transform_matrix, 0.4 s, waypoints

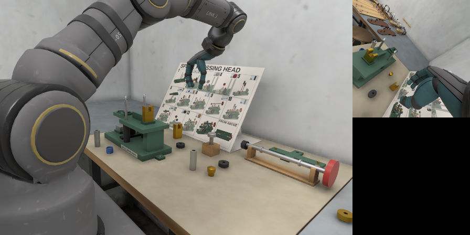R 550 225 1030, 3 3 -100, 0 100 3, 30, tips 13 18 105, 18 61 106, 4 61 106. Base. Camera 20 -306 1117, 63 73 -25, 76 -64 3
matrix: -1.000 0.005 0.026 0.550 0.006 0.999 0.032 0.225 -0.026 0.032 -0.999 1.030; gripper: 0.030; thumb: 0.013 0.018 0.105; index: 0.018 0.061 0.106; middle: 0.004 0.061 0.106
base: 0.000 0.000 0.000

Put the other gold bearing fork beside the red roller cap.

matrix: -1.000 0.006 0.028 0.550 0.007 1.000 0.026 0.225 -0.028 0.026 -0.999 1.029; index: 0.017 0.061 0.106
base: 0.037 -0.012 0.000
